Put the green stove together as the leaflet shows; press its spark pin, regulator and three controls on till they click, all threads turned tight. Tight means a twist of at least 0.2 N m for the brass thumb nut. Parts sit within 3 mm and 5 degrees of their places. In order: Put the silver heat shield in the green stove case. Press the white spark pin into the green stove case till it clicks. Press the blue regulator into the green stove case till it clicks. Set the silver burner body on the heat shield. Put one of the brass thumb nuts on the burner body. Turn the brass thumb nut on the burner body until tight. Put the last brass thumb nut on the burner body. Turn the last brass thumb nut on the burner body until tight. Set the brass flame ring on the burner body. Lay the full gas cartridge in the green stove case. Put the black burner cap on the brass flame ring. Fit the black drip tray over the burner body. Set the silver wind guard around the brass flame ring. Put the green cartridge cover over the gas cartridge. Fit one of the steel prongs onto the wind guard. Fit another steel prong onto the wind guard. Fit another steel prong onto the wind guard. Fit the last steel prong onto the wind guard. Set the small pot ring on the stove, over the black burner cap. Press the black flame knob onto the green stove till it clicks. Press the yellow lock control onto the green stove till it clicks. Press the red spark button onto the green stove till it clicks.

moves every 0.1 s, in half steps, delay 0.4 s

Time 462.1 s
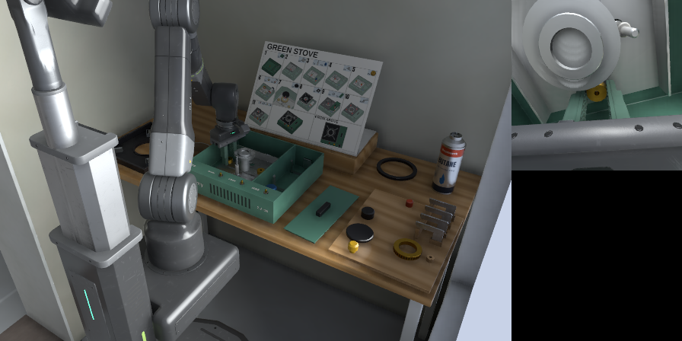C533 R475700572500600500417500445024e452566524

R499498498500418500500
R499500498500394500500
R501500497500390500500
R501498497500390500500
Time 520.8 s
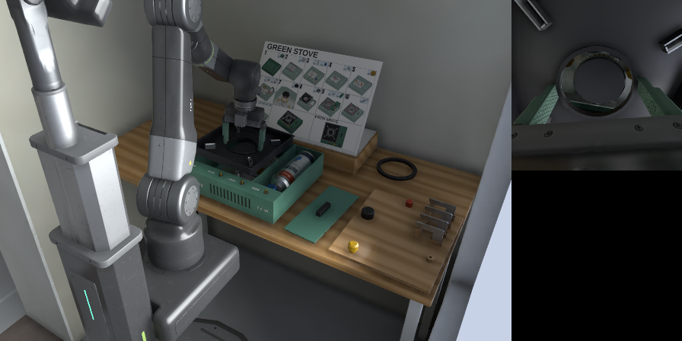C533 R487680563494600499595506469104e455559506

R507502500
R507500500
R504500500
R504502500500500500500
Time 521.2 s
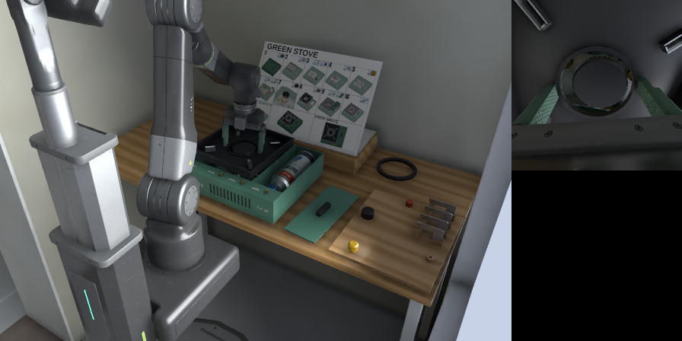C533 R487682564494600499595506469104e456560507

R503506501
R503510501
R502510499501498497500
R502510499502498496500
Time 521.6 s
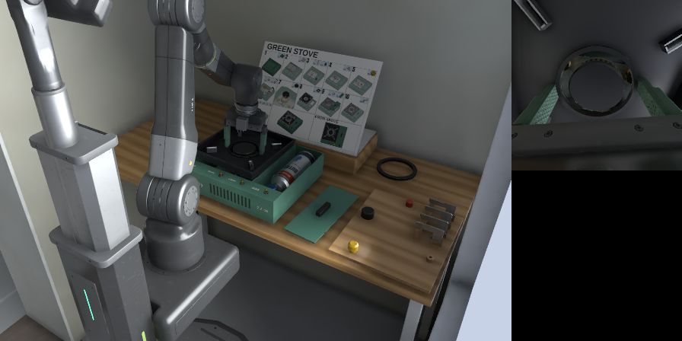C533 R488683564494600499595506468104e456560508

R500510500501498494500
R499510498501498494500
R497510499503498493500
R499508498
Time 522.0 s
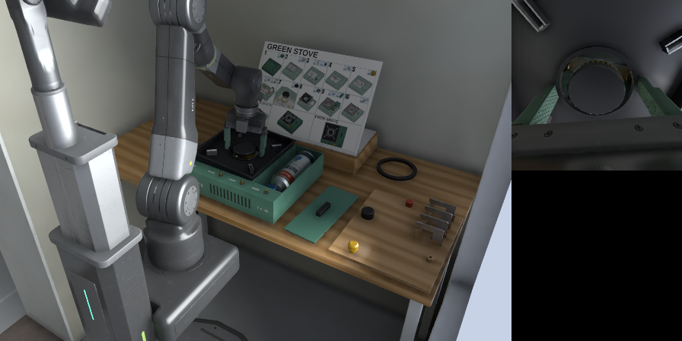C533 R488685564495600499594505468104e456561510

R499508498501498497500
R499506498
R500504500
R500502500
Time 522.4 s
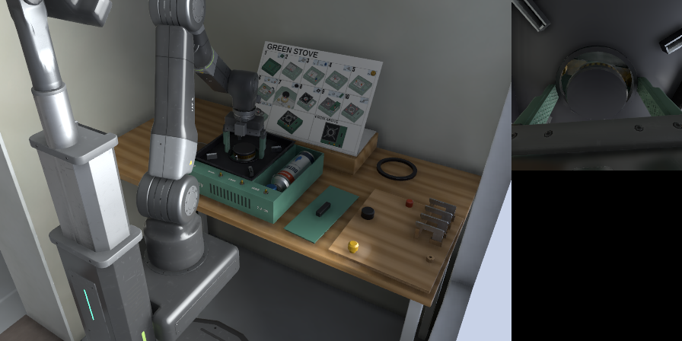C533 R488688564499600500595501468104e456561511

hold
hold
R500498500
hold
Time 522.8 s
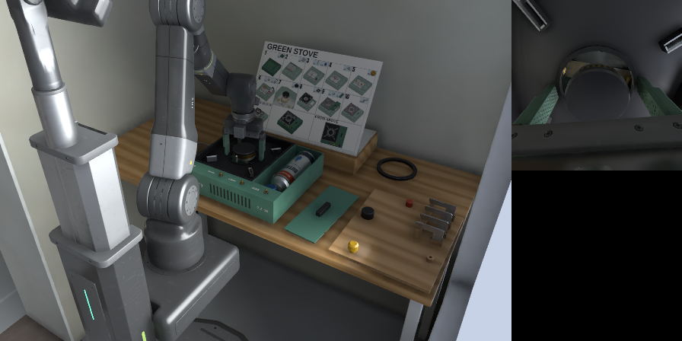C533 R488689564500600500595500468104e456561512

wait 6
R499500498500500500510
hold
hold
hold
hold
hold
R501480497
R497458499
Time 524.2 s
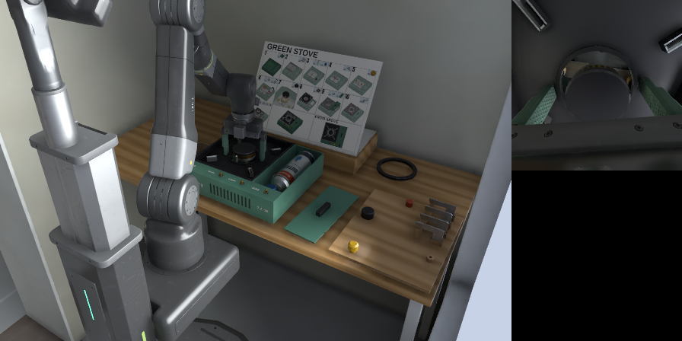C533 R488689564500600500595500468110e456561512

R482432509
R461420520500498500500
R425448535500496500500
R398488548500496500460
R384512556500496500460
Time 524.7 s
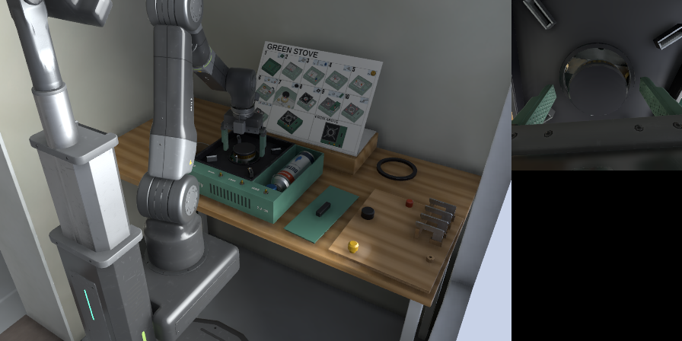C533 R487681565500600500595500468110e454559506

R381514558501496502460
R381514558501496502500
R382514557501496502500
R386520555501496502460
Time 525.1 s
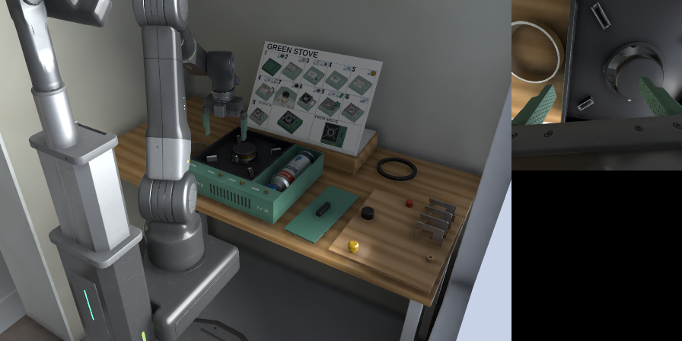C533 R467676574500600500596499471110e447559505

R394524550501496502460
R427530534501498502460
R466534517501498502460
R492524505
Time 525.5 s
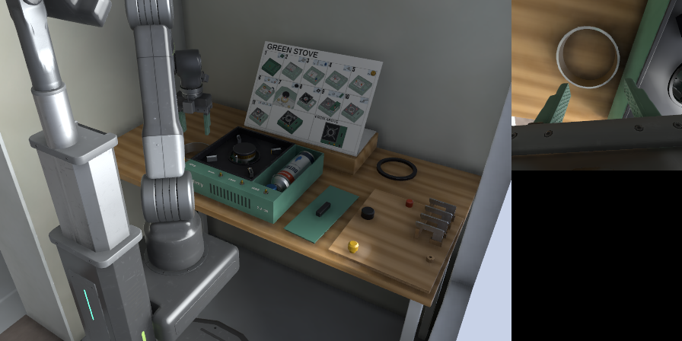C533 R443679586500600500596500474070e438562514

R498508501500500500471
hold
hold
hold
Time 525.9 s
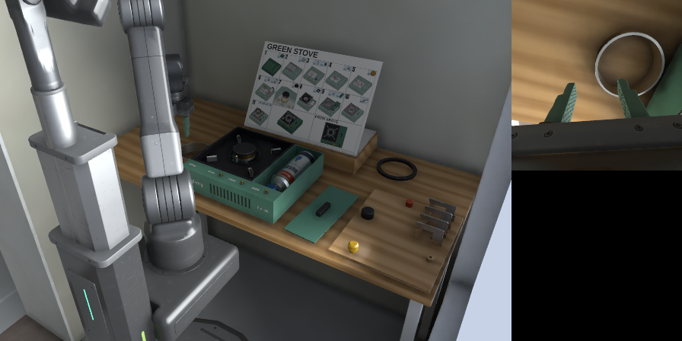C533 R432685591500600500597500475031e433565521

hold
hold
hold
R502500496
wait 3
R502510499
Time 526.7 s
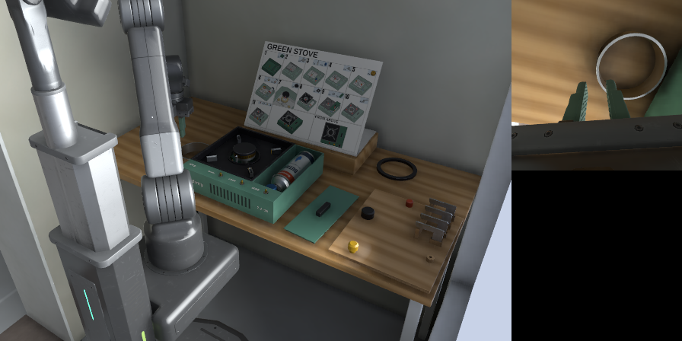C533 R432685591500600500597500475024e433565521

R502526499
R502542499
R501548497
R501550497
R501546497
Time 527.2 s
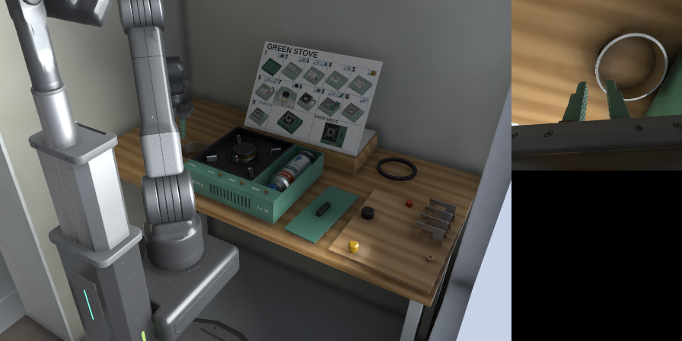C533 R433688591500600500597500475024e433566523

R502538499
R502528499
R501516497
hold
